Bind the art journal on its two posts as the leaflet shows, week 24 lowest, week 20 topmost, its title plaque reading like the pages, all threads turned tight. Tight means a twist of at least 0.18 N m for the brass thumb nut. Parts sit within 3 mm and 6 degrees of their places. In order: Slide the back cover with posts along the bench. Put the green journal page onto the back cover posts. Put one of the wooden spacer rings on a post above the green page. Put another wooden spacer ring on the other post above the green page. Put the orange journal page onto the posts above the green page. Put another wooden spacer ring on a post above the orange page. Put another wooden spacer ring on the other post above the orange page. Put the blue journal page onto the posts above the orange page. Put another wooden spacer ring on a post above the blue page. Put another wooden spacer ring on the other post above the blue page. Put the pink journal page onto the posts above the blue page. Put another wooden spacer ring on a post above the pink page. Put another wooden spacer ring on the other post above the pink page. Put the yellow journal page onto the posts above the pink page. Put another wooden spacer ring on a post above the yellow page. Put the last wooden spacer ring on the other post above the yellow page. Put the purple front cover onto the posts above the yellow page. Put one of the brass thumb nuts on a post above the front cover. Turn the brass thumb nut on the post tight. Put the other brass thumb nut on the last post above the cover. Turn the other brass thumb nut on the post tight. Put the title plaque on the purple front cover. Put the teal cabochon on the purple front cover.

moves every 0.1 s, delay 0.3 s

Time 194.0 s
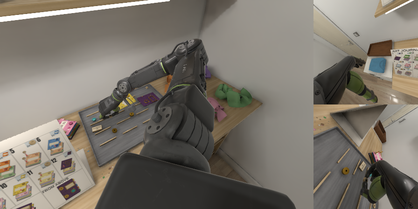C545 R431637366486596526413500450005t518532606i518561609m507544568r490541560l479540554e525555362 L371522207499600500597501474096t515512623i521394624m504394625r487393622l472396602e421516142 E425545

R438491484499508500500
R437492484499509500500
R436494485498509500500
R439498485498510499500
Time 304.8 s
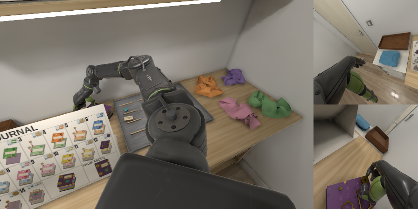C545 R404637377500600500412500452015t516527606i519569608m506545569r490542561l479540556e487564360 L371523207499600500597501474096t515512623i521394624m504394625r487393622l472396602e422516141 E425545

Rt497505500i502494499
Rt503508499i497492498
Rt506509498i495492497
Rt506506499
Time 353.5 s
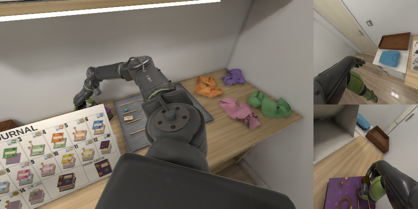C545 R404639376500600500412500452011t517528606i518564607m506544574r490540566l479539559e487565359 L371523207499600500597501474096t515512623i521394624m504394625r487393622l472396602e422516141 E425545

Rt502520490i504481489m500500497r500500497
Rm500500497r500500497l500500498
Rm500500497r500500497l500500498
hold
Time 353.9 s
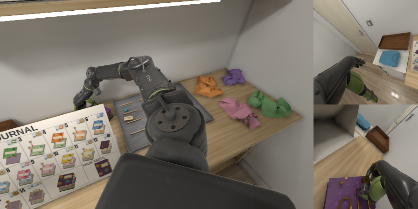C545 R404639376500600500412500452010t517529607i518564608m506544570r490540562l479539556e487565360 L371523207499600500597501474096t515512623i521394624m504394625r487393622l472396602e421516141 E425545

R500501499m500500497r500501497l500501498
R500503499
R500506499
R500507499m500501498r500501499l500501499
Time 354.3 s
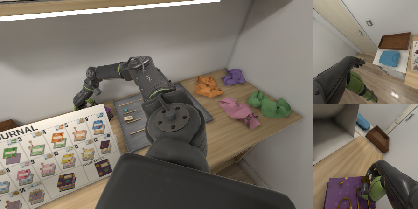C545 R404639376500600500412500452010t517529607i518564608m506544566r490540559l479540553e487565360 L371523207499600500597501474096t515512623i521394624m504394625r487393622l472396602e421516141 E425545

R501508499
R501509499
Rr499501499l500501499
hold
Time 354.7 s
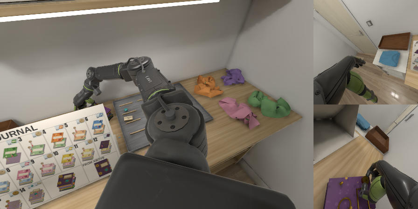C544 R403639377499600500412499452011t517529606i518564607m506545563r490542556l478542551e486566360 L371523207499600500597501474096t515512623i521394624m504394625r487393622l472396602e421516142 E425545

R501509499
R501509499500499499500
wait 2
R502509499
R503509500500501500500
R505509500500507500500
R505509500500514499500
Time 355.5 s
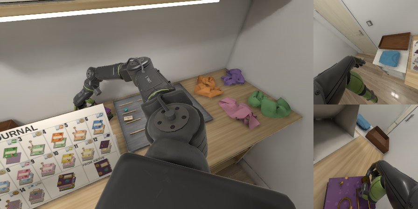C544 R403639377500600500413500452011t517529606i518564607m506545563r490542556l478542551e486566360 L371523207499600500597501474096t515512623i521394624m504394625r487393622l472396602e421516142 E425545

R506510501500523498500
R506510501500530499500
R506510500500529499500e513486504
R506510500499526499500e506483502
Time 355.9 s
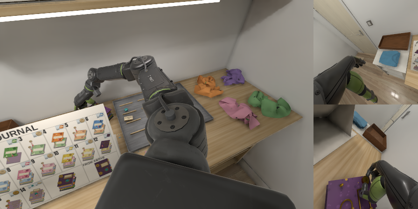C544 R404639377499600500406499465011t516529606i518565607m506545563r490542556l478542551e492564362 L371523207499600500597501474096t515512623i521394624m504394625r487393622l472396602e421516142 E425545

R506510500499524499500
R506510499499523499500
R507510499499522499500e501495500
R507510499499522498500e502504500
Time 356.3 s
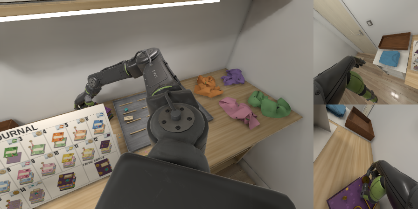C544 R404639377499600500400499505011t515529606i518565607m506545563r490542556l478542551e495557363 L371523207499600500597501474096t515512623i521394624m504394625r487393622l472396602e421517142 E425545

R507510499499527498500e501513500
R507510499500532498500
R507510499500534499500
R507510499500535499500
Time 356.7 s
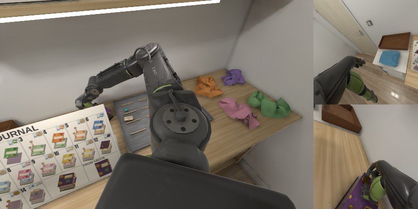C545 R405639377499600500407499537011t514529605i518565607m506545563r490542556l478542551e496557363 L371523207500600500597500474096t515512623i521394624m504394625r487393622l472396602e421517142 E425545

R506510498500536498500
R506510498499536498500
R506510498499535499500
R506510498499535499500e471506490
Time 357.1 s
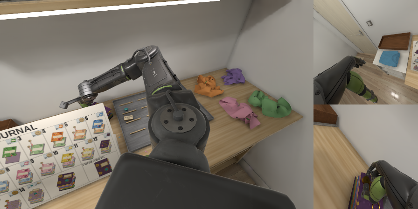C545 R405638377498600500435499576011t513530605i518565607m506545563r490542556l478542551e491559362 L371522207499600500597501474096t515512623i521394624m504394625r487393622l472396602e421516142 E425545

R506510497499536498500
R506510497499534498500
R506510497500525499500
R507510497499515499500
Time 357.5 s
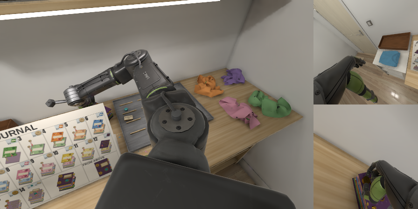C545 R405640376498600500480499598011t513530605i519565607m506545563r490542556l478542551e480561358 L371523207499600500597501474096t515512623i521394624m504394625r487393622l472396602e421516142 E425545

R507510497499509498500
R507510497499507498500
R506510497499507499500
R506510497499507499500
